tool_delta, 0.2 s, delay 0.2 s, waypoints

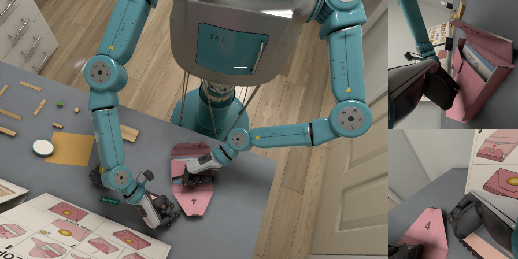R -8 902 112, 78 61 14, 4 17 -98, 0, tips 21 44 80, 18 47 124, 6 44 74. L 39 899 191, -15 79 -59, 98 22 4, 0, tips 21 -44 80, 17 -48 125, 6 -43 75. Base. Camera 1733, 5 92 40, 100 -5 0

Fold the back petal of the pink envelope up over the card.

R518497517500500500500t501501501i499501500m500500500 L502501503500501500500t501500500i499497500m500499501 B500500500
